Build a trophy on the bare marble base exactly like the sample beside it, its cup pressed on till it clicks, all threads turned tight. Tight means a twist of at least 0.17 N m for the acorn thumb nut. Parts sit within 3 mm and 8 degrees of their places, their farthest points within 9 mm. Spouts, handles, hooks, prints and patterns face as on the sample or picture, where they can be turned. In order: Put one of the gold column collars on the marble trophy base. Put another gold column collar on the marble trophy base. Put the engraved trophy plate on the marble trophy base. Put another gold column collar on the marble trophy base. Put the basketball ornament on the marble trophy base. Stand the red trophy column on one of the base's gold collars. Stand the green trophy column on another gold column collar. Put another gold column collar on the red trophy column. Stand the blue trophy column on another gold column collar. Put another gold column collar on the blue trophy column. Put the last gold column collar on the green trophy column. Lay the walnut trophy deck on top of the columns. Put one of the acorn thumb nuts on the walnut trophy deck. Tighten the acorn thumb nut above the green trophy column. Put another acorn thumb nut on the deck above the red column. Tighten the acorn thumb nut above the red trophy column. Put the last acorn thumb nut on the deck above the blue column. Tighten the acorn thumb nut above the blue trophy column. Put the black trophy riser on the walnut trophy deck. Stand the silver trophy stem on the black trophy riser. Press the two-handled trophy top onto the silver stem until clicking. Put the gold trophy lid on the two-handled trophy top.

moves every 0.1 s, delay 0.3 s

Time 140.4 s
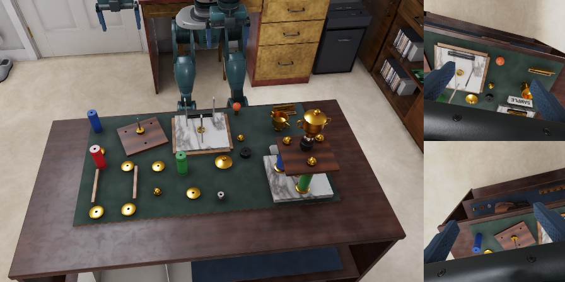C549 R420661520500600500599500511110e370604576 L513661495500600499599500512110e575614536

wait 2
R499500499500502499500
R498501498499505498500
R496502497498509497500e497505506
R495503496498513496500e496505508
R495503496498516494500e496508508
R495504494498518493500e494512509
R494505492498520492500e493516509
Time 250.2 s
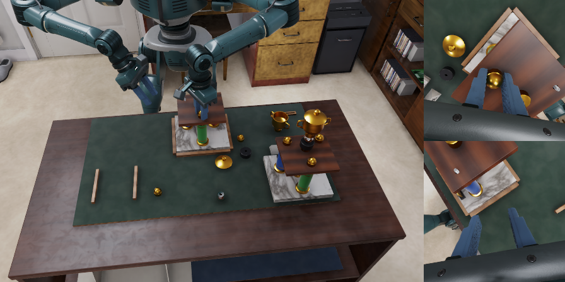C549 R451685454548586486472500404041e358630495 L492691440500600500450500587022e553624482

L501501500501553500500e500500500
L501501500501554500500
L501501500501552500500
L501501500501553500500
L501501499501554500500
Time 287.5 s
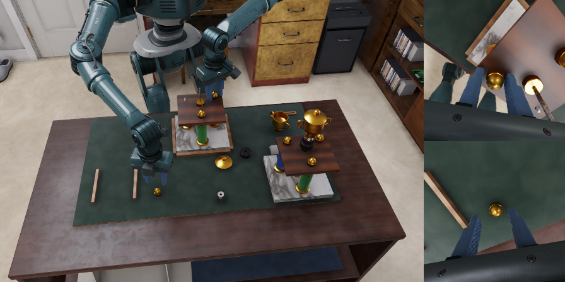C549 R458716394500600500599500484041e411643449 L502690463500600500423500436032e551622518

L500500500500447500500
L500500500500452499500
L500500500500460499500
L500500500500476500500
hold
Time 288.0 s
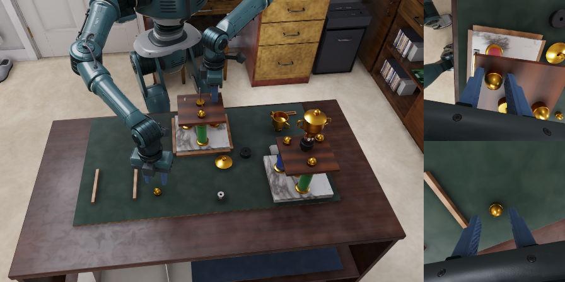C549 R457716394500600500599500484041e411643449 L502691463500600500512500401032e549617518

hold
L500499500500500500480
hold
L500500500
hold
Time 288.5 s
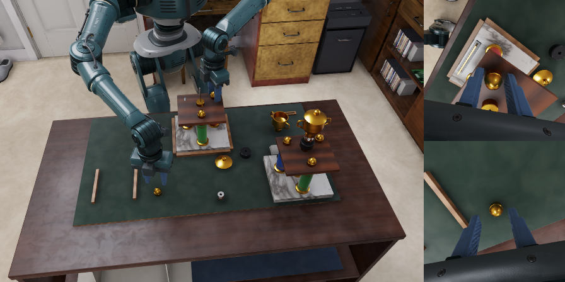C549 R458716394500600500599500484041e411643449 L502691463500600500548500412032e548616518

hold
hold
L501500499500517500500
L501500499500534500500
L501500499500545500500
L500500500500550500500
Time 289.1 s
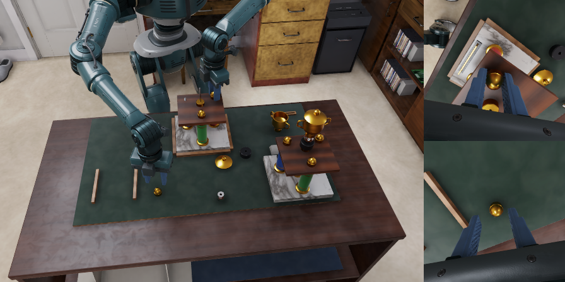C549 R457716394500600500599500484041e411643449 L502690463500600500546500411023e548616518

L500500500500552501500
L500500500500553501500
L500500500500553500500
L500500501500553500500
L501500501500553500500
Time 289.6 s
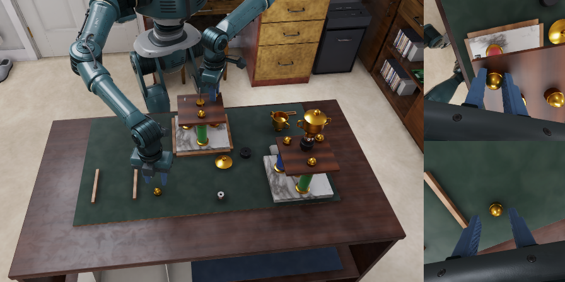C549 R457716394500600500599500484041e411643449 L502690463500600500461500408023e550619518

L501500501500552500500
L501500501500552500500
L501500501500553500500
L501500501501553500500
L501500500501553500500
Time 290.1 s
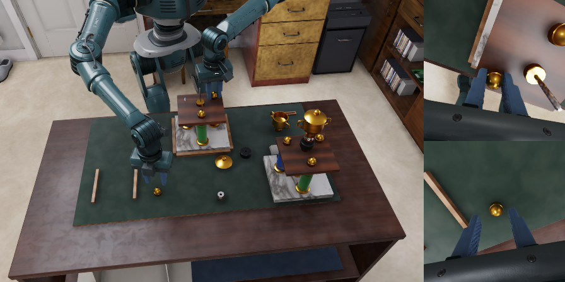C549 R457716394500600500599500484041e411643449 L502691463500600500402500482022e551623518

L501500500500553500500
L502500500500553500500
L502500500500553500500
L502500500500553500500
L502500500501552500500
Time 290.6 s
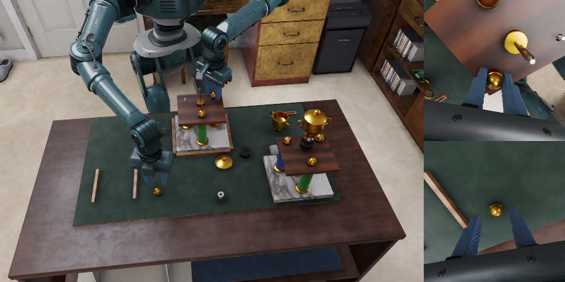C549 R457716394500600500599500484041e411643449 L502691463500600500424500565022e552626518

L502500500501553500500e500501500
L502500500500553500500
L502500500500553500500
L502500500500553500500
L501500500500552500500
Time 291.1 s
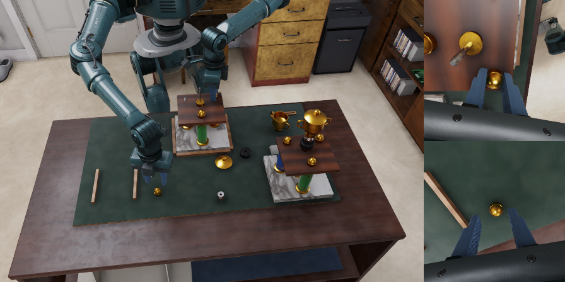C549 R457716394500600500599500484041e411643449 L502691463500600500512500599022e552628518

L501500500501552500500
L501500500501553500500
L501500500500553500500
L501500500500552500500
L501500500500547501500
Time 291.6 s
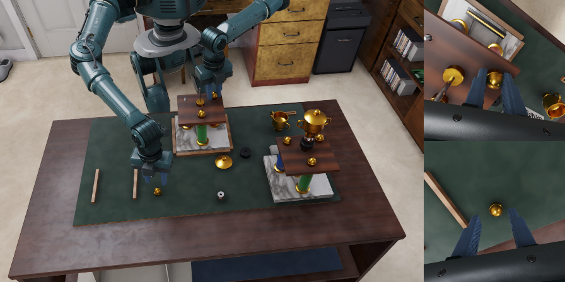C549 R458716394500600500599500484041e411643449 L502691463500600500593500536022e552629518

L501500500500540501500
L501500500500524500500
hold
hold
hold
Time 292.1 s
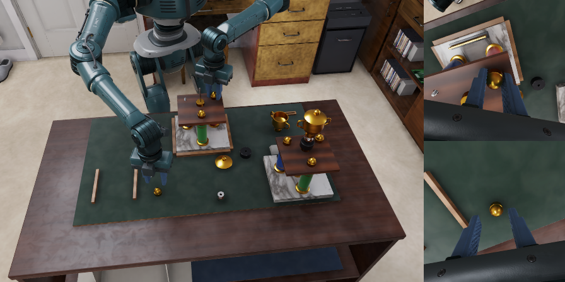C549 R457716394500600500599500484041e411643449 L502691463500600500589500455022e553631518

L501500500501486500510
L501500500501472500500
L500500500500459500500e499494500
L499500500500450500500
L499500500500447500500
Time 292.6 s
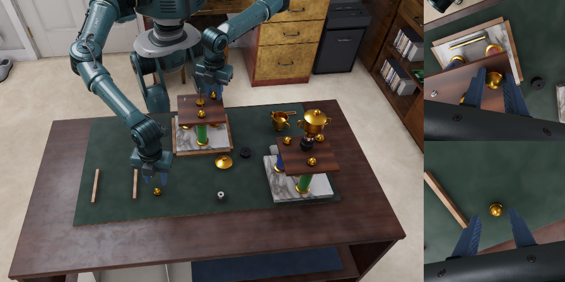C549 R457716394500600500599500484041e411643449 L502691463500600500593500464030e553631518

L500500500500447499500
L500500500500447499500
L500500500500446500500
L500500500500446500500
L500500500500447500500
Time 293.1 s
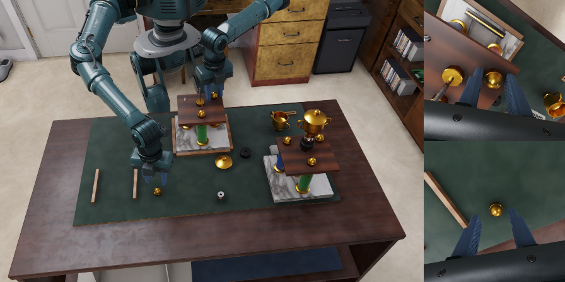C549 R458716394500600500599500484041e410643449 L502691463500600500585500552032e552629518

L500500500500446500500
L500500500500447500500
L500500500500447499500
L500500500500447499500
L500500500500446499500
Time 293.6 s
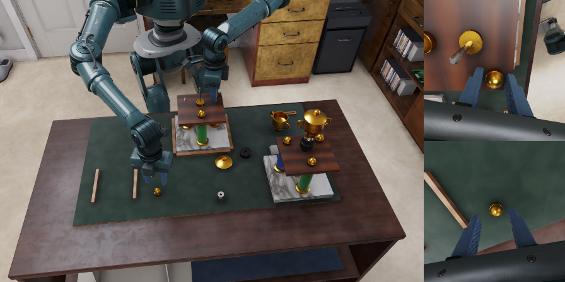C549 R457716394500600500599500484041e410643449 L502691463500600500512500599032e552628518

L500500500500446500500
L500500500499447500500
L500500500500447500500
L500500500500446500500e498491500
L500500500500447499500
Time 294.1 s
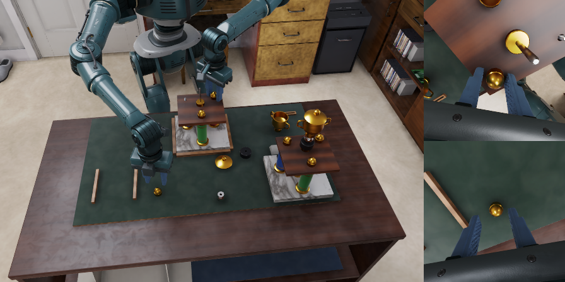C549 R457716394500600500599500484041e410643449 L502691463500600500423500564032e552626518

L500499500500447499500
L500500500500447500500
L500500500500446500500
L500500500500446500500
L500500500500447500500
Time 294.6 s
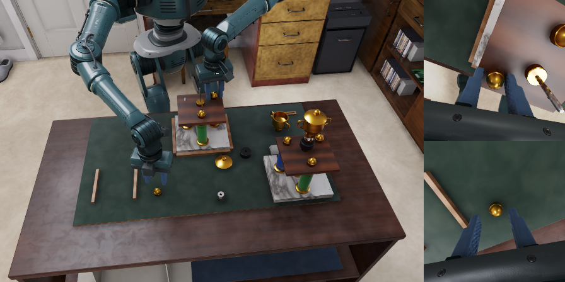C549 R457716394500600500599500484041e411643449 L502691463500600500404500471032e551622518

L500500500500447500500
L500500500500447499500
L500500500500448499500
L500500500500452500500
L501500500500460500500
